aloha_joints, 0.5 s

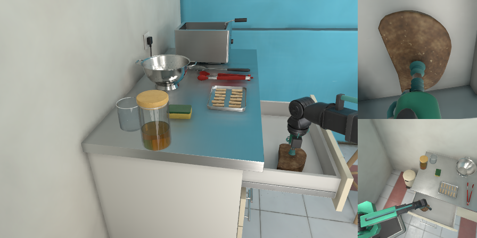R joints 6 81 69 62 0 -79 -140, 652 -68 810, 2 0 -100, -72 -69 -1, 40. Torso joints 604. Camera 178 695 1440, 75 -44 -50, -53 -85 -4
[0.113, 1.405, 0.069, 0.062, -0.001, -1.385, -2.445, 1.00, 0.604]

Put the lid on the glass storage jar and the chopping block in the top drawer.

[0.112, 1.566, 0.034, 0.027, -0.003, -1.156, -2.445, 1.00, 0.604]
